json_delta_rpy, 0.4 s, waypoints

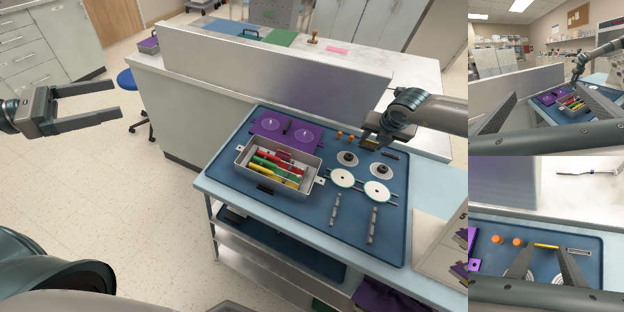R 801 -257 42, 43 -8 -90, -18 -98 0, 49. L 448 437 306, 72 -69 -7, -69 -72 4, 128. Base. Camera 128 27 600, 62 21 -76, 32 -95 0

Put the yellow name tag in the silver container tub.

{"right": {"position": {"x": -0.4, "y": 0.0, "z": 6.0}, "rotation": {"roll": -0.1, "pitch": 0.1, "yaw": 0.0}, "grip": 0.36}, "left": {"position": {"x": 0.1, "y": 0.1, "z": 0.0}, "rotation": {"roll": 0.1, "pitch": -0.1, "yaw": 0.0}}}
